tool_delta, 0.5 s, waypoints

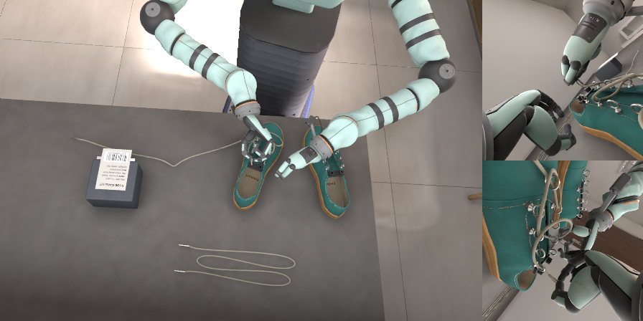R 81 887 369, -32 34 -88, 94 -2 -35, 0, tips 15 31 90, 17 43 92, 6 38 54. L 158 932 351, -51 80 -31, 60 59 54, 7, tips 15 -26 90, 15 -54 92, 5 -36 62. Base. Camera 1014, 6 92 39, 100 -6 0

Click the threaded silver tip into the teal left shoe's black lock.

R505498501499490501500t500505498i500495497m500500499 L500500500500500500501t500500500i500500500m500500500 B500500500
